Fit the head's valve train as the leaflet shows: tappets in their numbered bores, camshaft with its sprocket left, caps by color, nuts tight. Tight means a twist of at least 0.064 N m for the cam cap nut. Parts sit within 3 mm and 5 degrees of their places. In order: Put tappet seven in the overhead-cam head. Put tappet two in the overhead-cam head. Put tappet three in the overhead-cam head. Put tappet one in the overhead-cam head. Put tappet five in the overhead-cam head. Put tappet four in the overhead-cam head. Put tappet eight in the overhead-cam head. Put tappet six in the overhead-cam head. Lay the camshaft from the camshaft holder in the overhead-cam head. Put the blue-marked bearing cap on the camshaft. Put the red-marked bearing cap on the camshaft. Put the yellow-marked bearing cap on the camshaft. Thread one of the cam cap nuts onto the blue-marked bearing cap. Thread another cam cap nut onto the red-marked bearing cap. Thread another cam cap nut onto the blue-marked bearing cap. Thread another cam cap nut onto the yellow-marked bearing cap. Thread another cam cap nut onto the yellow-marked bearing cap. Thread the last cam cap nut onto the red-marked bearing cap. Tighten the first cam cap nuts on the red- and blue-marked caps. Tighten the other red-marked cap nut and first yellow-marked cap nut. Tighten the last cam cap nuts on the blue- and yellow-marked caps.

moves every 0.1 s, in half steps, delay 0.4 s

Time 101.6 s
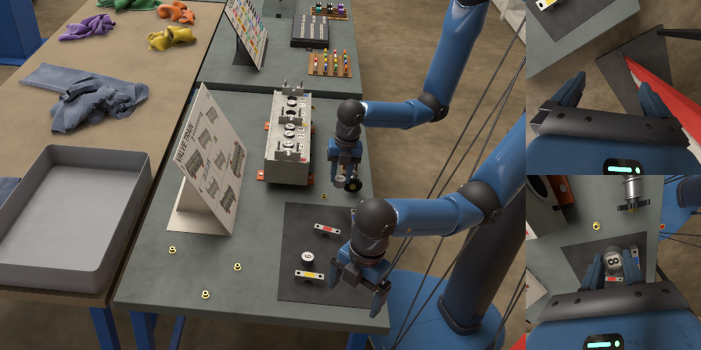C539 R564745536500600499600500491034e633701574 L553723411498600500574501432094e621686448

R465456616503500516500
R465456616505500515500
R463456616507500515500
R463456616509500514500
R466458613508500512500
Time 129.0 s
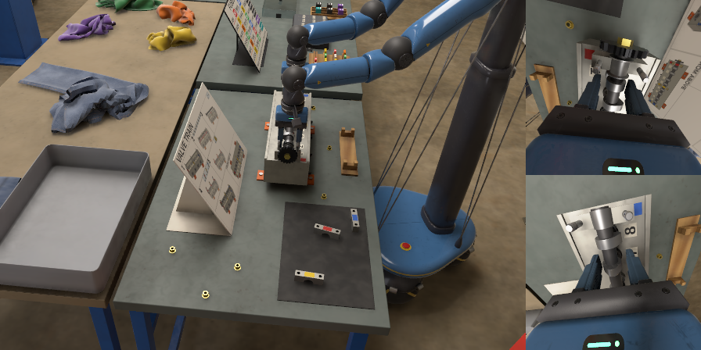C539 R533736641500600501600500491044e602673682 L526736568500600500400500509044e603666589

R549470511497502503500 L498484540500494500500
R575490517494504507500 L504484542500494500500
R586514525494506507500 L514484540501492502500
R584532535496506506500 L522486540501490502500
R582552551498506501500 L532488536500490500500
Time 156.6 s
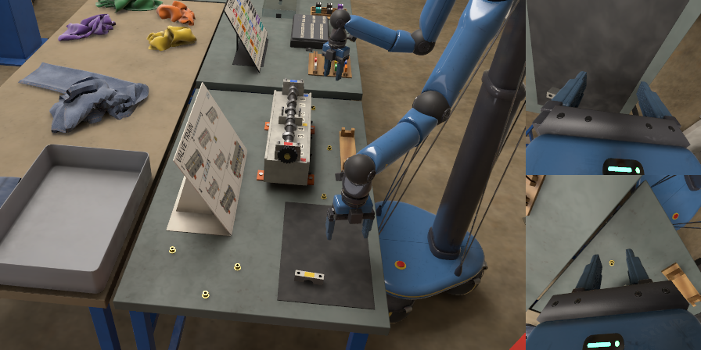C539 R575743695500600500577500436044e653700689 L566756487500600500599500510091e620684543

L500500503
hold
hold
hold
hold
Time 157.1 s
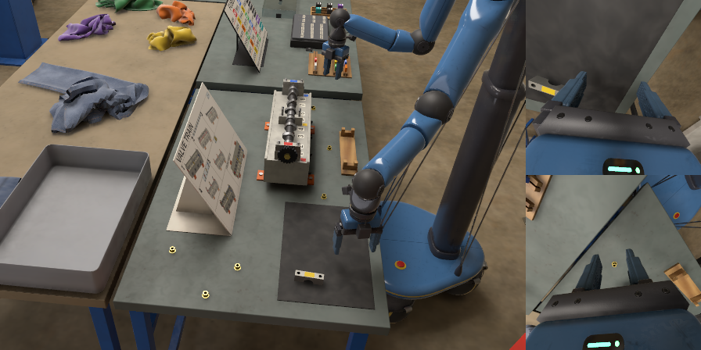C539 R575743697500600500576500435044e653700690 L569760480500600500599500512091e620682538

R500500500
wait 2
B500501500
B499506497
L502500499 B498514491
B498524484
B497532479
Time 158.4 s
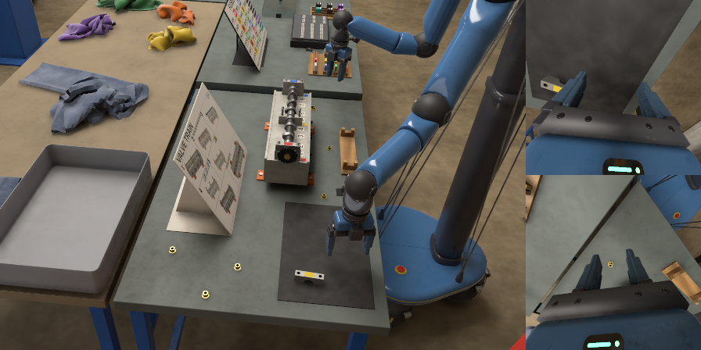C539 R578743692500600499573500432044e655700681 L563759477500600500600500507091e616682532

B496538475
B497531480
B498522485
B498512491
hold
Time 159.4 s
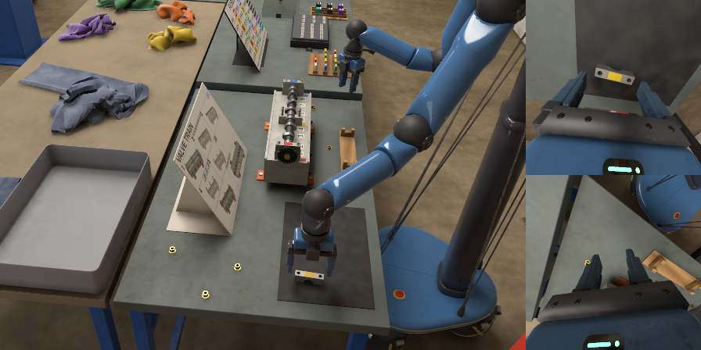C539 R587743672500600500561500421044e662700650 L537761462501600500600499491091e599682509

hold
hold
hold
hold
L501510501500508500500
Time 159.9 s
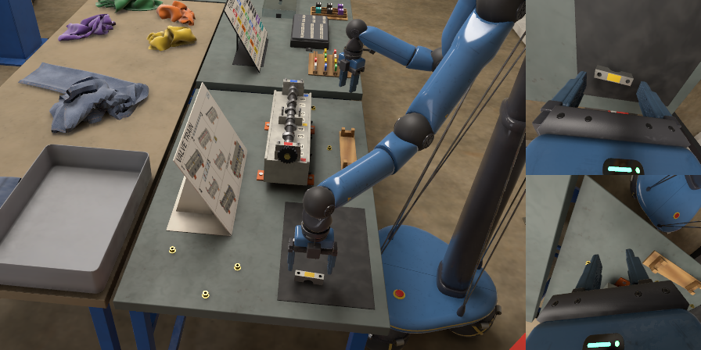C539 R587743673500600500561500421044e662700650 L537760462500600500600500491091e599682509

L503524503500516500500
L501532501500512500500
L500532500
L500528500
L500524500
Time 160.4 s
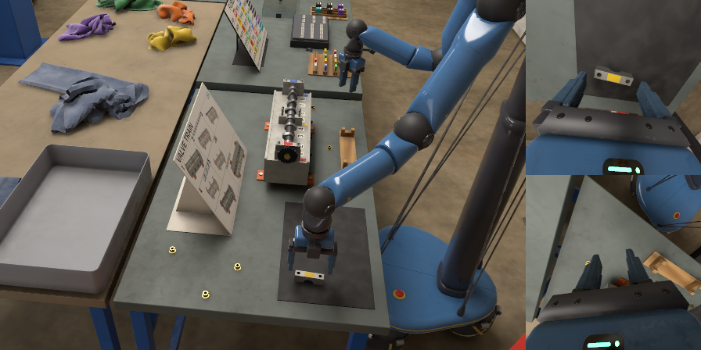C539 R587743673500600500561500421044e662700650 L538761463500600500599500489091e599682509

L500514500
hold
hold
L501500501500502500477
hold
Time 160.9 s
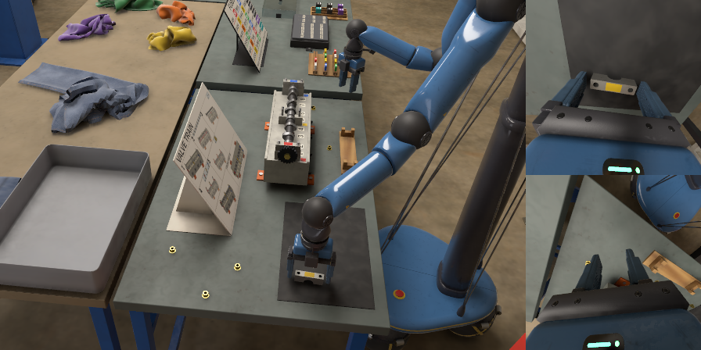C539 R587743673500600500561500421044e662700650 L538769463500600500599500484091e596679507

L500500500500500500500
hold
hold
hold
hold
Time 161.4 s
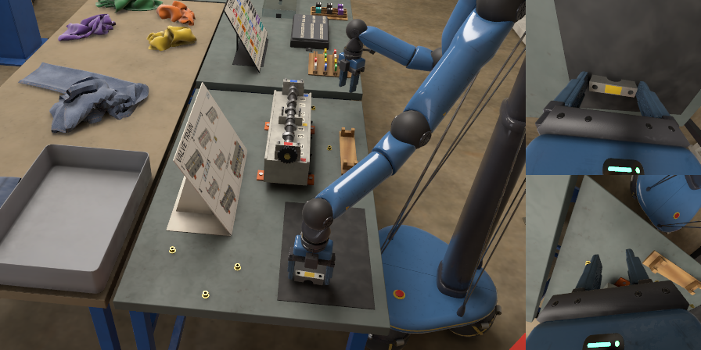C539 R587743673500600500561500421044e662700650 L538770463500600500599500483079e596679507

hold
L499476513
L499454531
L499442564500498500500
L497438594
L494438609
L492440614501498499500
L494442612
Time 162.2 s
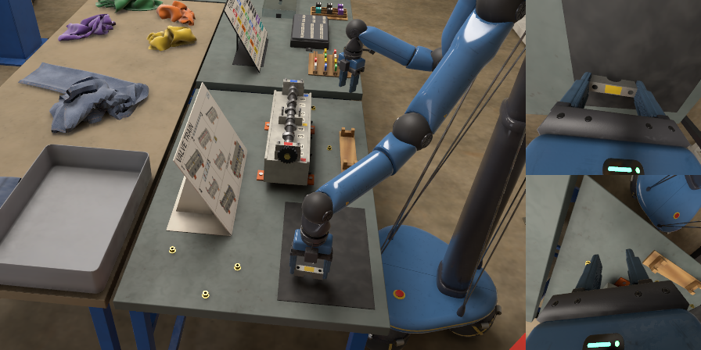C539 R587743673500600500561500421044e662700650 L538766465500600500599500483076e600683511

L494444612501498499500
L495444614
L495442614503498500500
L494440615
L492440614500498500500
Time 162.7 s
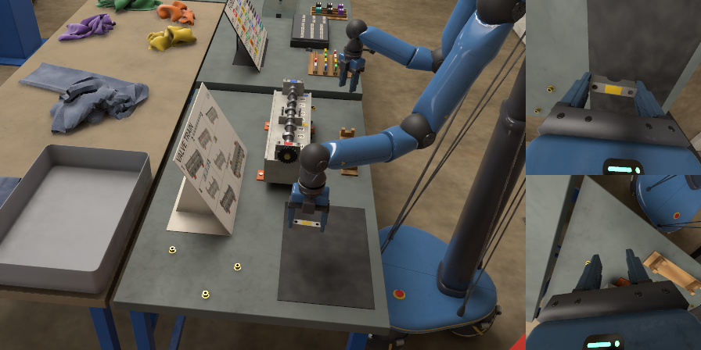C539 R587743673500600500561500421044e662700650 L536750491500600499599500485076e609692527

L491442615500498506500
L490444614502498513500
L491450610502498515500
L491456607504498514500
L492474605503498508500
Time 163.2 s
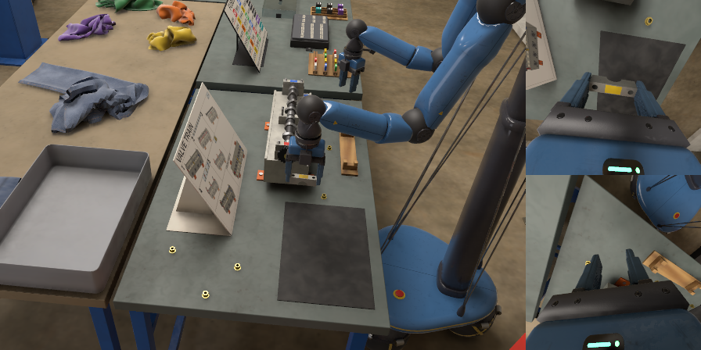C539 R587743673500600500561500421044e662700650 L534732525500600499599500487076e610695537

L492490608504498501500
L494498615504498496500
L493502622504498493500
L495502626501498490500
L496502625499498489500
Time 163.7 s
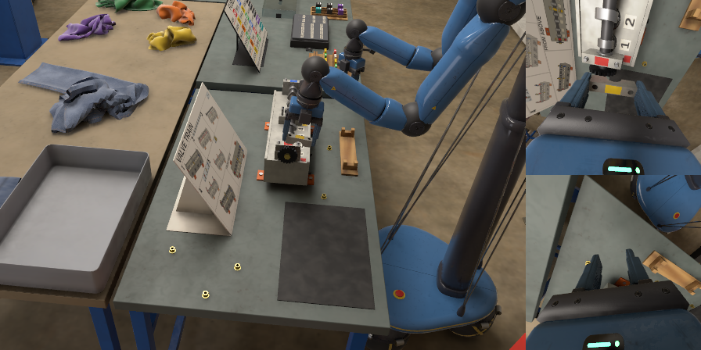C539 R587743673500600500561500421044e662700650 L532721554489599501599511489076e611695546

L496502622498498490500
L495504614498498493500
L497506588498500496500
L499506558501500499500
L499504528
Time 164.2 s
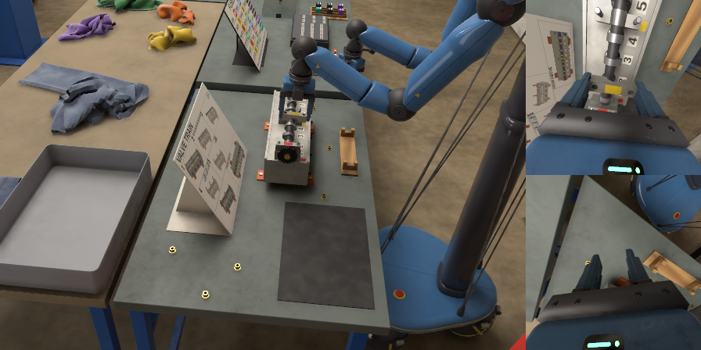C539 R587743673500600500561500421044e662700650 L530721587496600501600504491076e602689559

L499500507
hold
hold
L500502500
L501506501500502500500
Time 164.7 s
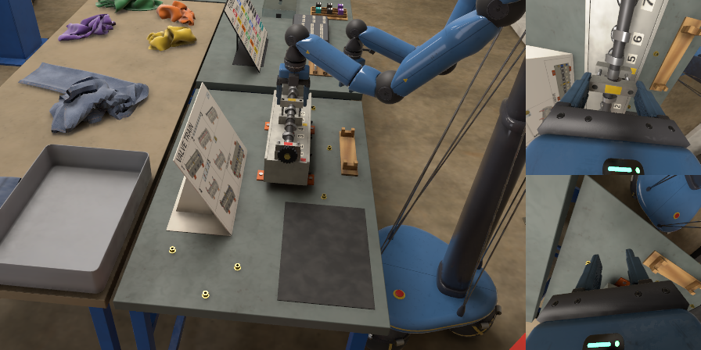C539 R587743673500600500561500421044e662700650 L529723608500600500600500492076e597683570

L501508501
L501510501
L500516500
L501520499
L501524499
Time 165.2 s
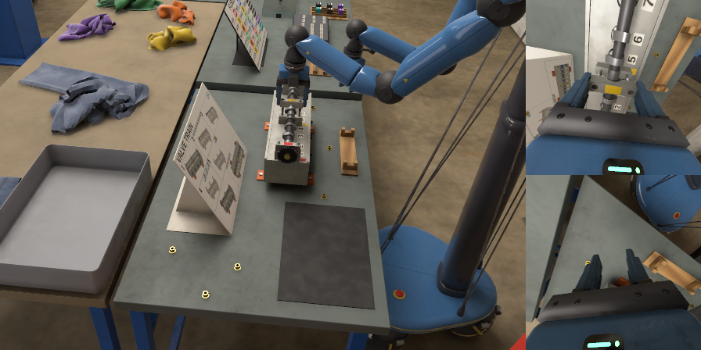C539 R587743673500600500561500421044e662700650 L529724608500600500600500491076e597683570

L500526500
L500524500
L500518500
L501510499
hold
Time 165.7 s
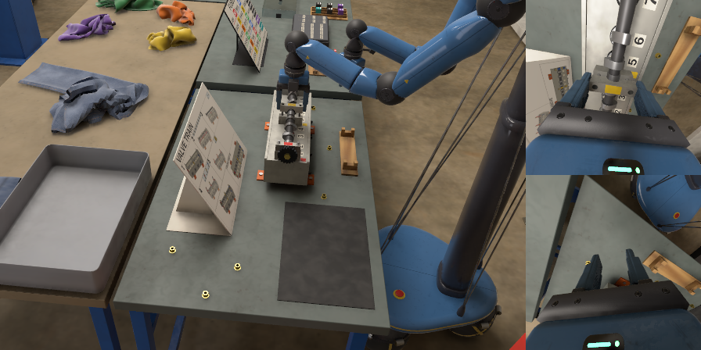C539 R587743673500600500561500421044e662700650 L529729608500600501600500491076e598684569

hold
L500502500500500500514
L500502500500500500512
hold
hold
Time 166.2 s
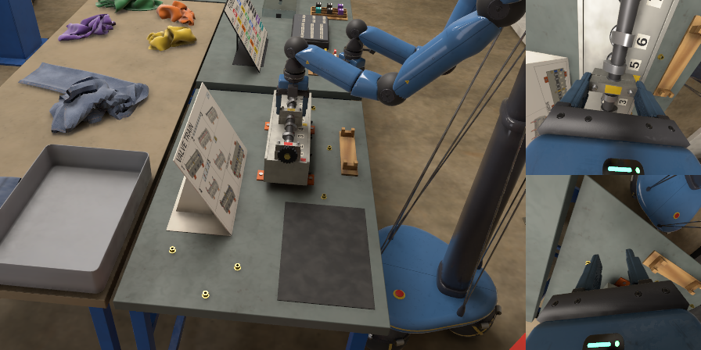C539 R587743673500600500561500421044e662700650 L529733608500600500600500491076e598684569

hold
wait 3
L500472500
L501444499500502500500
L507428501501508501500
L520430505502518504460
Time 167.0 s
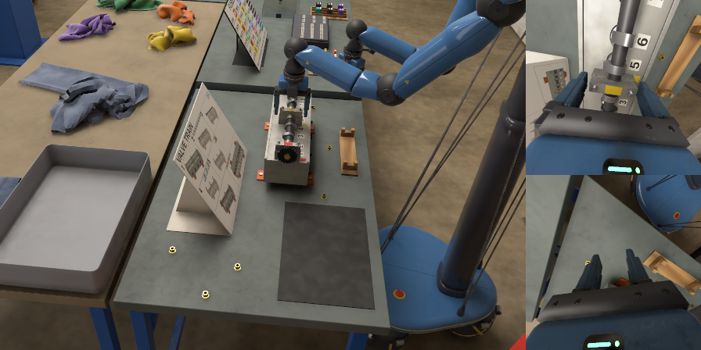C539 R587743673500600500561500421044e662700650 L529733608500600500600500491088e598684569

L543452509503542511460
L567480512507564517460
L587516513501580511500
L598546513492588500460
L597574511487586491460
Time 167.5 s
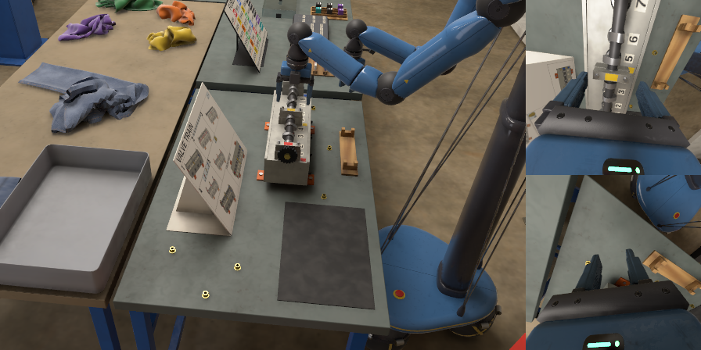C539 R587743673500600500561500421044e662700650 L531719609498600502599502484088e598684569

L587588508488578487472
L571592507492566491500
L556588507498552496500
L534580504500532500500
L517574502500514500500
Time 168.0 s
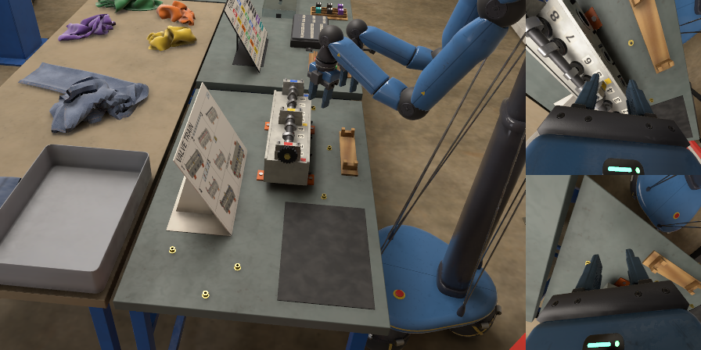C539 R587743673500600500561500421044e662700650 L552723612494600504568507427049e616694565

L506570500
L500568500
L500562500
L500550500
L500526500
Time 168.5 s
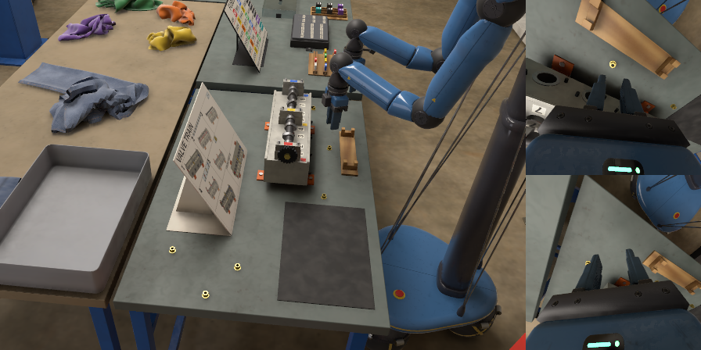C539 R587743673500600500561500421044e662700650 L567749613500600499526499403028e625698560

hold
L500500500
hold
L500496500500498500500
L500484500500482500500
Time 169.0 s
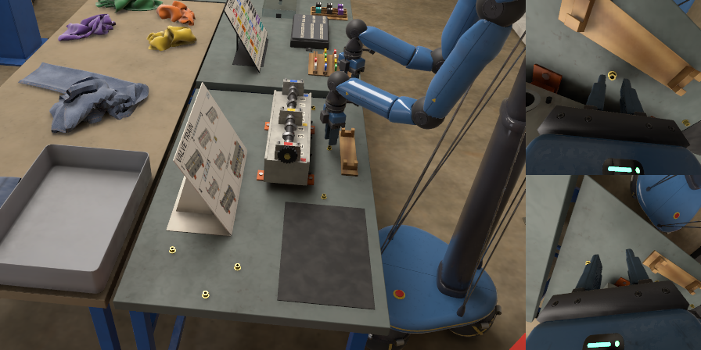C539 R587743673500600500561500421044e662700650 L567764613500600499526499403028e626698560

L500474500500462500500
L500476500500432500500
L500486503500406500500
L500498503500398500500
L500508503500402500500
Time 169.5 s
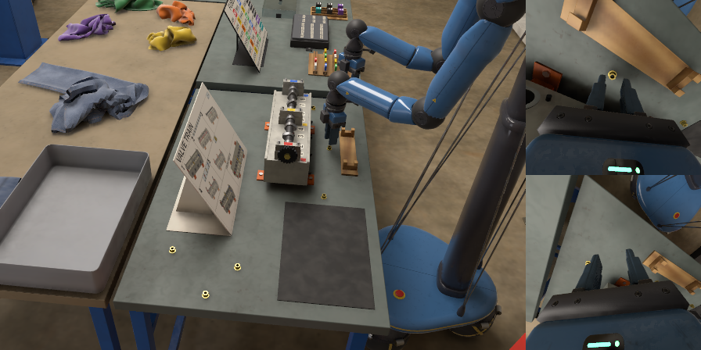C539 R587743673500600500561500421044e662700650 L567762613500600500532500405028e626698560

L501520501500424500500
L500526500500454500500
L500518500500478500500
hold
hold
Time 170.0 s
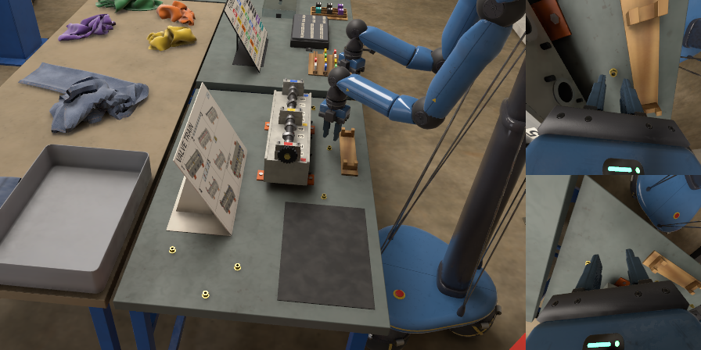C539 R587743673500600500561500421044e662700650 L567760614500600500591500458028e626698560

hold
L501516499
L501532499
L500536500
L500530500
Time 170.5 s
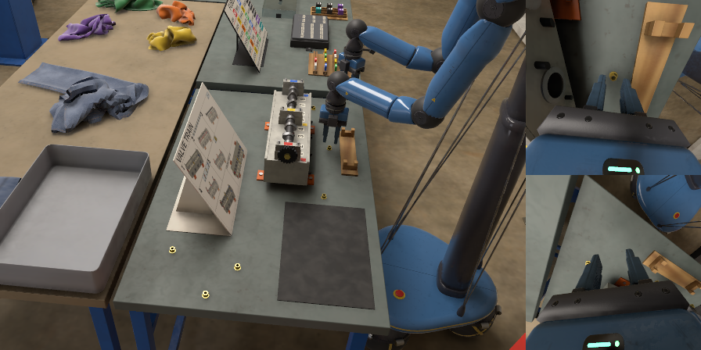C539 R587743673500600500561500421044e662700650 L567764614501600500598499479028e625698560

L500516500
hold
hold
L501500499500500500479
hold
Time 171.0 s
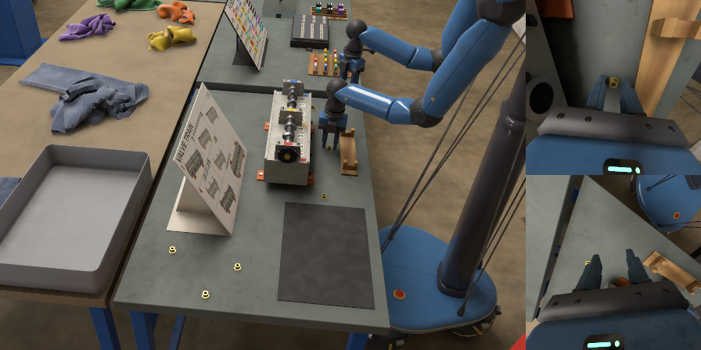C539 R587743673500600500561500421044e662700650 L567770614501600500598499478028e625697561

hold
hold
hold
hold
hold
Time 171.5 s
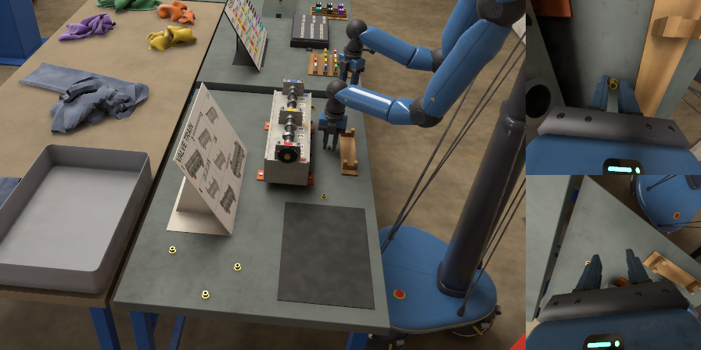C539 R587743673500600500561500421044e662700650 L567771614501600500598499478014e625697561

hold
L498474506500498500500
L491444516500492500500
L479420535500482500500
L469406553500474500500
L460402566500468500500
L457406572500464500500
L453408576500462500500
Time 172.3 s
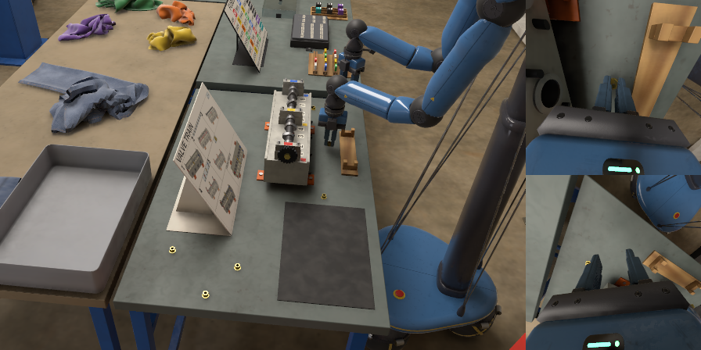C539 R587743673500600500561500421044e662700650 L566766615500600500598500481012e624697561

L452412578500460500500
L451418582500458500500
L450426584500458500500
L453440576501462501500
L463458563501470501500
